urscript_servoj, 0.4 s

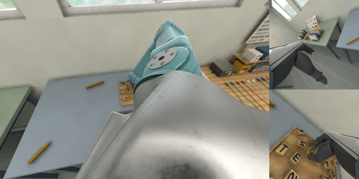R joints 54 82 -114 94 18 -47 137, 258 -603 45, 0 0 -100, 36 -93 0, 23, tips 15 28 124, 24 65 126, 6 67 125. L joints 34 50 -7 132 52 -107 37, 407 309 380, 0 0 -100, -100 0 0, 96, tips 15 12 123, 21 -106 124, 4 -106 125. Torso joints 494. Base. Head -70 51. Camera 48 -72 686, 22 -60 -77, -94 -34 0
servoj([0.9384, 1.4380, -1.9889, 1.6415, 0.3074, -0.8157, 2.3856]) # right
rq_move(193) # right
set_thumb([0.015, 0.028, 0.124]) # right
set_index([0.024, 0.065, 0.126]) # right
set_middle([0.006, 0.067, 0.125]) # right
servoj([0.5870, 0.8753, -0.1257, 2.3068, 0.9000, -1.8710, 0.6458]) # left
rq_move(0) # left
set_thumb([0.015, 0.012, 0.123]) # left
set_index([0.021, -0.106, 0.124]) # left
set_middle([0.004, -0.106, 0.125]) # left
set_torso([0.494])
set_base([0.000, 0.000, 0.0000])
set_head([-1.2194, 0.8834])

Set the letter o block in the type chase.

servoj([0.9429, 1.5222, -1.9530, 1.9410, 0.2528, -1.0287, 2.3909]) # right
rq_move(232) # right
set_thumb([0.017, 0.042, 0.120]) # right
set_index([0.023, 0.057, 0.124]) # right
set_middle([0.006, 0.061, 0.123]) # right
